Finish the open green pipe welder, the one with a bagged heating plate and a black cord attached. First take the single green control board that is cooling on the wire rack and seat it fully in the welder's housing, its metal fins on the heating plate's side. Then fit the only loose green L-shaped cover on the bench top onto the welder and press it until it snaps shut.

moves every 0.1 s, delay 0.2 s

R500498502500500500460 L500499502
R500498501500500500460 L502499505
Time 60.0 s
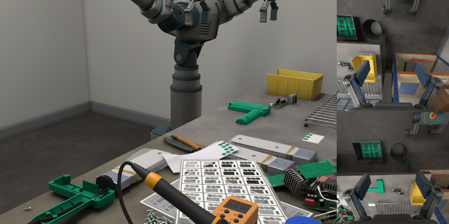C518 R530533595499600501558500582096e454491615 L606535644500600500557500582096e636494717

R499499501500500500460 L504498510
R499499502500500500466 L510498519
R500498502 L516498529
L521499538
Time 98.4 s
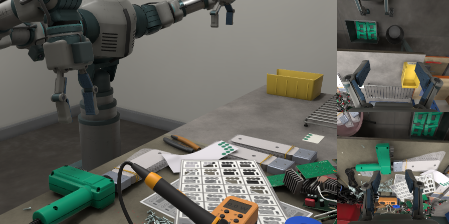C518 R463558420511599488553505585056e393527470 L553535594500600500557500582096e563507669

hold
hold
hold
hold
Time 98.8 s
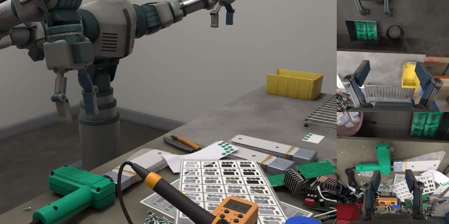C518 R463558420511599488553505585056e393527470 L553535594500600500557500582096e563507669

done
